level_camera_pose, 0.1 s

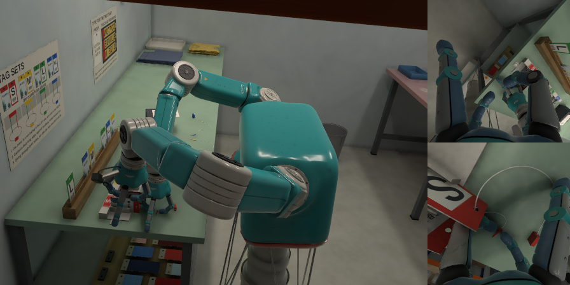R -117 787 1005, 0 100 1, 99 0 -17, 14, tips 0 -14 111, 96 0 108, 0 13 111, -97 0 108. L -174 602 818, -19 96 19, -98 -21 6, 24, tips 0 19 112, 90 0 114, 0 -18 111, -92 0 112. Base. Camera 788, 4 46 89, 100 -8 0
R471697501500600501599500483014t500500500i500500500m500500500r500500500 L456651455481596519402479506024t500500500i500500500m500500500r500500500 B500500500

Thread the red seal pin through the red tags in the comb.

R471697501500600501599500483013 Li504500497r497500497
